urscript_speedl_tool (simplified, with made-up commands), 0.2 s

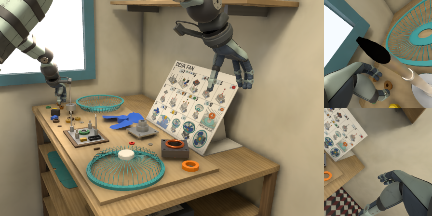R 158 157 704, 0 100 0, 86 0 52, 81, tips 13 -10 103, 18 89 104, 3 90 105, -11 90 102. L -462 419 1399, 0 100 2, 1 2 -100, 34, tips 12 -16 104, 20 -63 105, 5 -62 105, -9 -34 56. Base. Camera 469, 1 30 96, 100 -4 0

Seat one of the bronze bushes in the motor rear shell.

right: speedl(in_tool([0.000, 0.000, 0.000, 0.00, 0.00, 0.00]), a=5)
right: rq_move(0)
right: set_thumb([0.000, 0.000, 0.000])
right: set_index([0.000, 0.000, 0.000])
right: set_middle([0.000, 0.000, 0.000])
right: set_ring([0.000, 0.000, 0.000])
left: speedl(in_tool([0.000, 0.008, 0.048, 0.04, 0.01, 0.00]), a=5)
left: rq_move(147)
left: set_thumb([0.000, 0.000, 0.000])
left: set_index([0.000, 0.000, 0.000])
left: set_middle([0.000, 0.000, 0.000])
left: set_ring([0.000, 0.000, 0.000])
set_base([0.000, 0.000, 0.00])
